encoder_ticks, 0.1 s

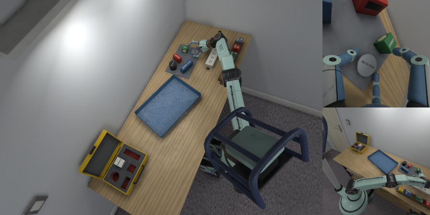R joints 61 60 38 62 62 -24, 510 -600 902, 77 2 -64, 34 -86 37, 86, tips 0 -51 147, 44 25 146, -44 25 146. Torso joints 145. Base. Camera 123 391 2085, 30 -33 -90, -89 -44 -14
2744,2735,2476,2756,2757,1779,86,0,-51,147,44,25,146,-44,25,146,145,0,0,2048

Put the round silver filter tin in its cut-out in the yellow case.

2744,2736,2478,2756,2755,1777,79,0,-45,146,38,22,146,-39,22,146,145,0,0,2048
